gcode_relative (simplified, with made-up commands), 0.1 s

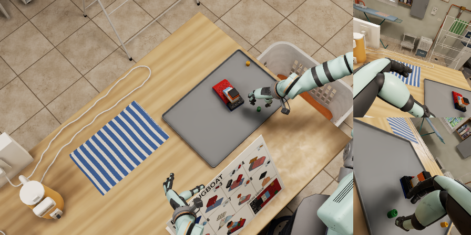R 426 -404 71, 1 0 -100, 100 2 1, 37, tips 13 12 105, 20 61 105, 5 61 105. L 547 45 362, -15 -84 -53, -98 6 19, 81, tips 13 10 103, 18 -89 104, 3 -90 105. Base. Camera 355 363 1701, 20 -35 -92, -94 -34 -8

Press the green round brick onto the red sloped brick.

T1 G91 G1 X-0.1 Y-0.7 Z-1.3 A0.0 B0.2 C0.1 S24.5
T1 M100 (thumb) 0.0 1.1 -0.4
T1 M100 (index) 0.0 -1.8 -0.5
T1 M100 (middle) 0.0 -1.8 -0.5
T2 G91 G1 X0.1 Y-0.9 Z0.0
